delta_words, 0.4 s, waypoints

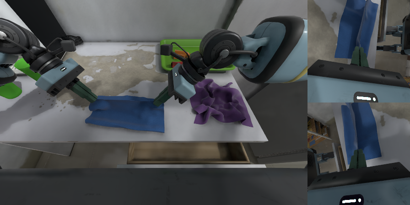R 14 300 197, -60 78 -15, 8 24 97, 2. L -206 300 210, 56 79 -24, -7 -24 -97, 2. Base. Head 0 57. Camera 496, 0 84 54, 100 0 0

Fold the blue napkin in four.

R right 3 down 20 away 24 tipaway 2 open 2 L right 3 down 21 away 26 tipaway 1 open 2 E499499
